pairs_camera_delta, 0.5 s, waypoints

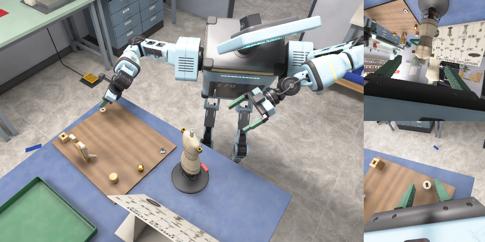R -404 -100 1386, -64 45 62, 10 -76 65, 48. L 211 -14 1005, -83 54 17, 34 72 -60, 110. Base. Camera 1092, 0 -65 -76

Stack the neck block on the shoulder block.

R: position x=-20 y=+42 z=+53 rotation rx=+0.0 ry=-0.1 rz=-0.1 | L: position x=+0 y=+0 z=+0 rotation rx=+0.1 ry=+0.1 rz=+0.1
